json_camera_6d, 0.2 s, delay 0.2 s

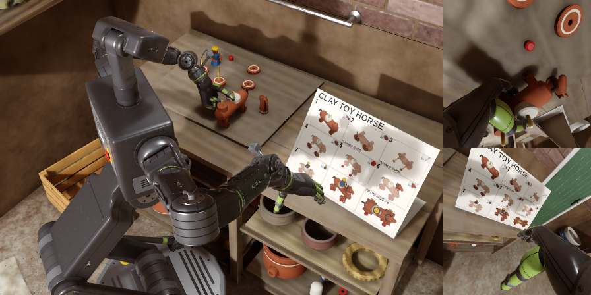R 204 149 1504, 3 72 70, 91 -31 28, 96, tips 15 -12 123, 21 106 124, 4 106 125, -13 107 122, -28 104 102. L 34 -155 1986, 80 50 -34, 9 -65 -75, 50, tips 15 -13 124, 24 -77 125, 6 -78 125, -10 -41 58, -21 -40 52. Base. Camera 1359, -3 -72 -70
{"right": {"position": [0.204, 0.149, 1.504], "rotation": [-0.414, -0.627, 0.660, 0.910, -0.308, 0.278], "gripper": 0.096, "thumb": [0.015, -0.012, 0.123], "index": [0.021, 0.106, 0.124], "middle": [0.004, 0.106, 0.125], "ring": [-0.013, 0.107, 0.122], "little": [-0.028, 0.104, 0.102]}, "left": {"position": [0.034, -0.155, 1.986], "rotation": [0.595, -0.571, 0.565, 0.091, -0.651, -0.754], "gripper": 0.050, "thumb": [0.015, -0.013, 0.124], "index": [0.024, -0.077, 0.125], "middle": [0.006, -0.078, 0.125], "ring": [-0.010, -0.041, 0.058], "little": [-0.021, -0.040, 0.052]}, "base": [0.000, 0.000, 0.000]}

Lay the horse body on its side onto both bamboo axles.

{"right": {"position": [0.204, 0.149, 1.504], "rotation": [-0.414, -0.627, 0.660, 0.910, -0.308, 0.278], "gripper": 0.096, "thumb": [0.015, -0.012, 0.123], "index": [0.021, 0.106, 0.124], "middle": [0.004, 0.106, 0.125], "ring": [-0.013, 0.107, 0.122], "little": [-0.028, 0.104, 0.102]}, "left": {"position": [0.032, -0.180, 1.967], "rotation": [0.609, -0.579, 0.543, 0.090, -0.629, -0.772], "gripper": 0.035, "thumb": [0.019, -0.054, 0.112], "index": [0.022, -0.056, 0.120], "middle": [0.005, -0.057, 0.118], "ring": [-0.011, -0.042, 0.057], "little": [-0.021, -0.040, 0.052]}, "base": [0.000, 0.000, 0.000]}
